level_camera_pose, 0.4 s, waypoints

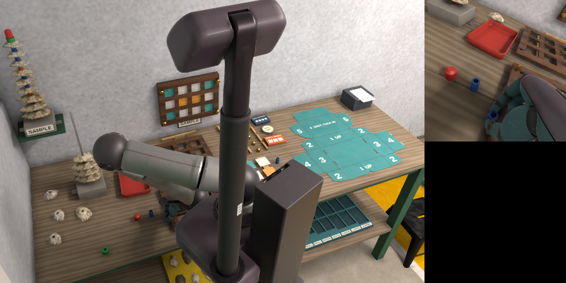R -158 1127 915, -29 95 -12, -37 0 93, 1, tips 15 36 124, 16 61 124, 7 44 67, -10 40 60, -21 40 54. Base. Camera 1152, 0 64 77, 100 -1 0
R461782479471595488463500593001t500500500i500500500m500500500r500500500l500500500 B500500500

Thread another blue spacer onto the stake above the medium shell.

R460776479471595488463500593000t501511497i502488496m500500497r500501497l500500498
